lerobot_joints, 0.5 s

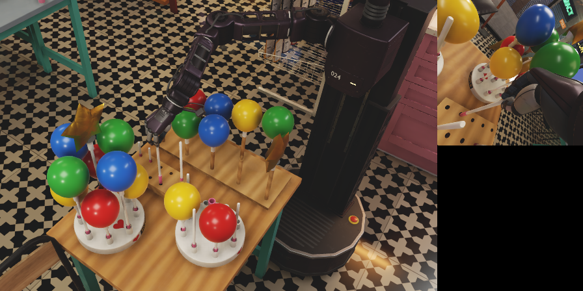R joints 88 51 -96 77 58 -51 37, 642 -319 246, 7 -17 -98, 100 -1 8, 2, tips 13 31 104, 20 45 106, 5 46 105, -8 34 53, -18 33 48. Torso joints 692. Base. Camera 1220 364 1204, -53 -41 -74, -65 76 4
{"j1.pos": 87.8, "j2.pos": 51.2, "j3.pos": -95.9, "j4.pos": 76.9, "j5.pos": 58.0, "j6.pos": -51.4, "j7.pos": 37.0, "grip.pos": 2, "thumb_x.pos": 12.6, "thumb_y.pos": 31.3, "thumb_z.pos": 104.4, "index_x.pos": 19.8, "index_y.pos": 44.6, "index_z.pos": 105.6, "middle_x.pos": 5.5, "middle_y.pos": 46.5, "middle_z.pos": 105.5, "ring_x.pos": -8.1, "ring_y.pos": 33.6, "ring_z.pos": 53.3, "little_x.pos": -17.6, "little_y.pos": 33.0, "little_z.pos": 48.1, "t1.pos": 691.5, "forward.pos": 0.0, "left.pos": 0.0, "turn_left.pos": 0.0}

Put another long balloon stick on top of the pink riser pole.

{"j1.pos": 89.3, "j2.pos": 51.3, "j3.pos": -95.2, "j4.pos": 77.2, "j5.pos": 59.3, "j6.pos": -53.1, "j7.pos": 35.7, "grip.pos": 0, "thumb_x.pos": 12.6, "thumb_y.pos": 33.3, "thumb_z.pos": 104.4, "index_x.pos": 19.9, "index_y.pos": 43.2, "index_z.pos": 104.8, "middle_x.pos": 5.3, "middle_y.pos": 45.3, "middle_z.pos": 105.1, "ring_x.pos": -8.2, "ring_y.pos": 33.7, "ring_z.pos": 53.8, "little_x.pos": -17.4, "little_y.pos": 33.0, "little_z.pos": 48.6, "t1.pos": 691.5, "forward.pos": 0.0, "left.pos": 0.0, "turn_left.pos": 0.0}
